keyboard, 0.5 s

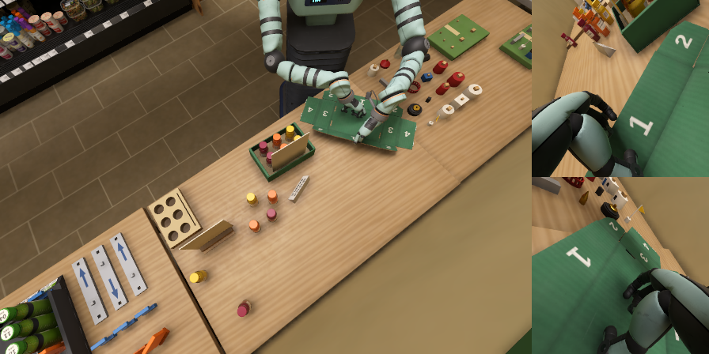R 331 955 614, 1 100 0, 89 -1 -45, 28, tips 13 11 90, 13 67 91, 5 37 62. L 338 914 480, 5 100 6, 62 -7 78, 30, tips 13 -11 91, 13 -70 91, 5 -36 63. Base. Camera 956, -6 95 32, 100 6 0

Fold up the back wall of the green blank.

R> d1 r4 z3 index 0 1 -1 L> d38 r12 w34 k2 e18 j3 x2 index -2 -12 4
